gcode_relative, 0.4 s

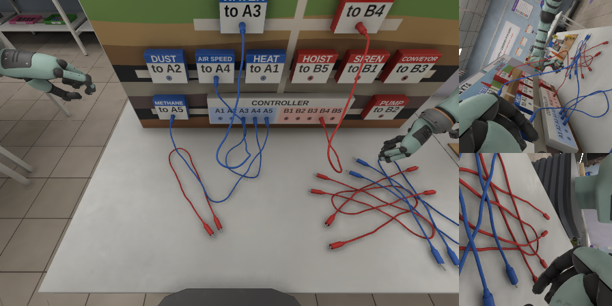R 511 -416 67, 31 40 -86, -79 62 1, 7, tips 15 25 90, 15 54 92, 5 37 62. L 504 276 263, 30 -32 -90, -3 94 -35, 7, tips 14 -25 90, 15 -53 92, 5 -36 62. Base. Head 0 41. Camera 185 -1 506, 59 0 -80, 0 -100 0

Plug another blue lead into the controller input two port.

T1 G91 G1 X0.7 Y-1.0 Z-8.3 A0.0 B0.0 C0.0 S7.7
T2 G91 G1 X0.0 Y0.0 Z0.0 A0.0 B0.0 C0.0 S7.3
